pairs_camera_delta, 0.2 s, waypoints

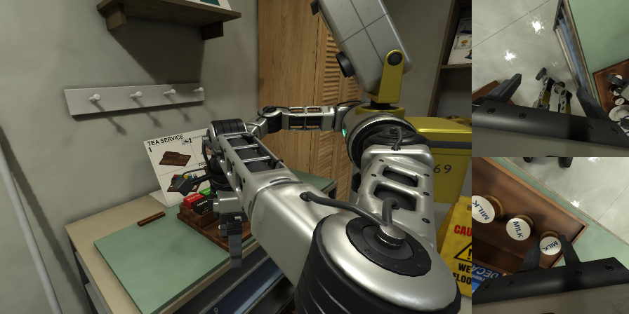R -37 227 761, 4 95 31, -1 32 -95, 37. L -7 164 474, 4 95 32, -12 -31 94, 110. Base. Camera 501, -4 -95 -31

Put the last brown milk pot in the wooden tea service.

R: position x=+0 y=+1 z=+0 rotation rx=-0.5 ry=+0.0 rz=-0.1 grip=+10 | L: position x=+0 y=+0 z=+0 grip=+1 | base forward=+0 left=+0 turn_left=+0.0
